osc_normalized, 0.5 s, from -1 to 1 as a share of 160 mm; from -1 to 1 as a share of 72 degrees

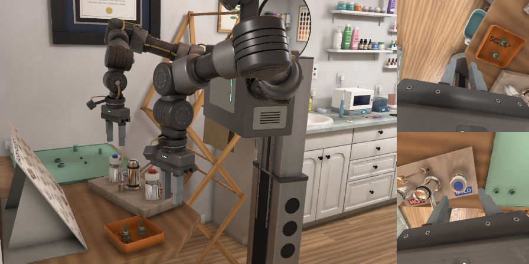R 473 -130 175, 0 0 -100, 43 -90 0, 62. L 409 359 160, 0 0 -100, 43 -90 0, 28. Base. Camera 663 1221 550, -34 -91 -24, -94 34 3

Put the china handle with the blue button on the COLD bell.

[-0.064, -0.220, 0.210, 0.000, 0.000, 0.000, -0.13, 0.000, 0.000, 0.000, 0.000, 0.000, 0.000, 0.48, 0.000, 0.000, 0.000]
